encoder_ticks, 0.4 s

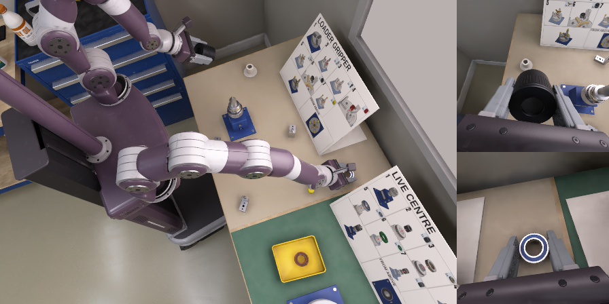R joints 25 69 36 44 140 18 27, 637 -413 25, 71 -12 -70, -16 -99 0, 45. L joints -3 -5 34 137 0 -28 168, 404 168 274, 66 -4 -75, -22 -96 -15, 58. Torso joints 834. Base. Camera 242 -560 1085, 6 39 -92, 87 -48 -15
2336,2836,2454,2552,3644,2253,2357,45,2011,1996,2431,3608,2043,1730,3955,58,834,0,0,2048

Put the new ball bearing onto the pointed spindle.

2353,2575,2583,2757,3665,2327,2281,35,2010,1987,2450,3599,2045,1728,3954,48,837,0,0,2048
